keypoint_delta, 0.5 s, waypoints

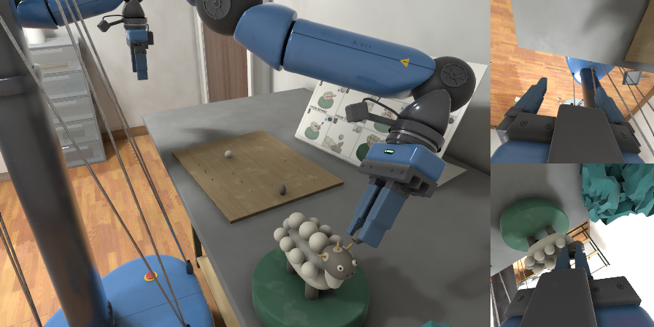R 145 306 376, -51 73 -46, 29 -36 -89, 14. L -326 253 1090, -7 100 -2, 39 0 -92, 94. Base. Camera 454, -2 47 88, 100 4 0

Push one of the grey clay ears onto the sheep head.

R489507494504495486495505512 L500500500
